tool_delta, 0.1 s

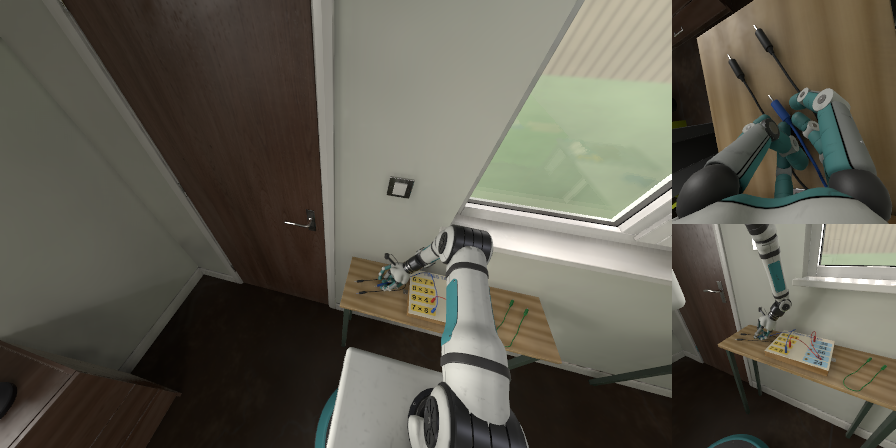R 228 995 517, -60 80 -5, 80 60 5, 26, tips 0 28 100, 23 -7 146, 12 14 147, -11 14 146, -23 -8 147. Base. Camera 1016, 0 74 67, 100 0 0

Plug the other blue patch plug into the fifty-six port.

R499498504506500498502t500500500i500500500m499504501r500500501l500500500 B500500500
